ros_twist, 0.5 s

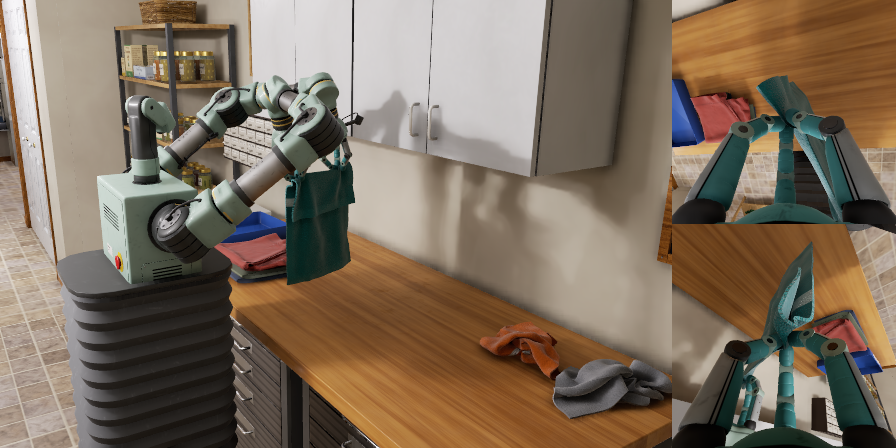R 425 -31 414, 32 12 -94, -34 94 1, 6, tips 0 -9 147, 12 6 146, -7 8 146. L 597 32 416, 32 12 -94, 35 -94 0, 3, tips 0 10 147, -1 -7 144, -10 -2 145. Base. Camera -378 -1518 765, 51 82 -28, 85 -53 1

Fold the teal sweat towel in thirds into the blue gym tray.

right_twist: {linear: {x: 0.000, y: -0.001, z: 0.000}, angular: {x: 0.00, y: 0.00, z: 0.00}}
right_gripper: {position: 0.017}
right_thumb: {thumb_x: 0.000, thumb_y: 0.000, thumb_z: 0.000}
right_index: {index_x: 0.000, index_y: 0.000, index_z: 0.000}
right_middle: {middle_x: 0.000, middle_y: 0.000, middle_z: 0.000}
left_twist: {linear: {x: 0.000, y: -0.001, z: 0.000}, angular: {x: 0.00, y: 0.00, z: 0.00}}
left_gripper: {position: 0.017}
left_thumb: {thumb_x: 0.000, thumb_y: 0.000, thumb_z: 0.000}
left_index: {index_x: 0.000, index_y: 0.000, index_z: 0.000}
left_middle: {middle_x: 0.000, middle_y: 0.000, middle_z: 0.000}
cmd_vel: {linear: {x: -0.028, y: 0.194}, angular: {z: -0.076}}
